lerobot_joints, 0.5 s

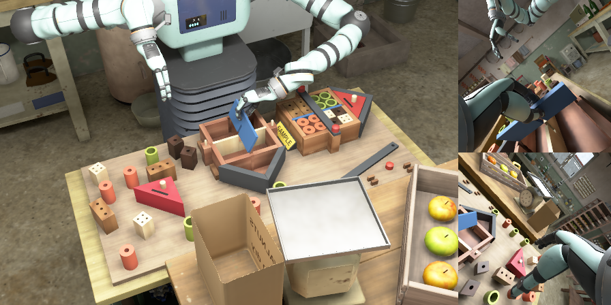R joints 77 91 -41 138 113 -102 100, 404 -241 317, 0 0 -100, 100 0 0, 81, tips 13 -10 103, 18 89 104, 3 90 105. L joints 62 49 -63 108 120 -39 -29, 405 -21 139, -10 -44 -89, -6 90 -44, 3, tips 12 -30 105, 19 -45 106, 6 -46 106. Torso joints 248. Base. Camera 1480 -458 1107, -68 25 -69, 38 93 -4
{"right_j1.pos": 77.0, "right_j2.pos": 90.8, "right_j3.pos": -41.4, "right_j4.pos": 137.6, "right_j5.pos": 112.6, "right_j6.pos": -101.5, "right_j7.pos": 100.4, "right_grip.pos": 100, "right_thumb_x.pos": 12.6, "right_thumb_y.pos": -10.3, "right_thumb_z.pos": 103.3, "right_index_x.pos": 17.8, "right_index_y.pos": 89.0, "right_index_z.pos": 104.3, "right_middle_x.pos": 3.4, "right_middle_y.pos": 89.6, "right_middle_z.pos": 105.3, "left_j1.pos": 61.7, "left_j2.pos": 48.8, "left_j3.pos": -63.1, "left_j4.pos": 108.2, "left_j5.pos": 120.1, "left_j6.pos": -39.2, "left_j7.pos": -28.7, "left_grip.pos": 3, "left_thumb_x.pos": 11.8, "left_thumb_y.pos": -30.2, "left_thumb_z.pos": 104.7, "left_index_x.pos": 19.2, "left_index_y.pos": -44.7, "left_index_z.pos": 105.8, "left_middle_x.pos": 6.2, "left_middle_y.pos": -46.2, "left_middle_z.pos": 105.8, "t1.pos": 247.5, "forward.pos": 0.0, "left.pos": 0.0, "turn_left.pos": 0.0}

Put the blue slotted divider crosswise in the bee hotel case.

{"right_j1.pos": 76.8, "right_j2.pos": 90.7, "right_j3.pos": -41.5, "right_j4.pos": 137.5, "right_j5.pos": 112.4, "right_j6.pos": -101.5, "right_j7.pos": 100.3, "right_grip.pos": 100, "right_thumb_x.pos": 12.6, "right_thumb_y.pos": -10.3, "right_thumb_z.pos": 103.3, "right_index_x.pos": 17.8, "right_index_y.pos": 89.0, "right_index_z.pos": 104.3, "right_middle_x.pos": 3.4, "right_middle_y.pos": 89.6, "right_middle_z.pos": 105.3, "left_j1.pos": 61.4, "left_j2.pos": 48.7, "left_j3.pos": -64.3, "left_j4.pos": 107.9, "left_j5.pos": 118.9, "left_j6.pos": -37.1, "left_j7.pos": -31.1, "left_grip.pos": 0, "left_thumb_x.pos": 14.5, "left_thumb_y.pos": -49.3, "left_thumb_z.pos": 97.7, "left_index_x.pos": 17.7, "left_index_y.pos": -35.3, "left_index_z.pos": 101.6, "left_middle_x.pos": 4.3, "left_middle_y.pos": -37.2, "left_middle_z.pos": 101.8, "t1.pos": 248.2, "forward.pos": 0.1, "left.pos": -0.1, "turn_left.pos": 0.0}
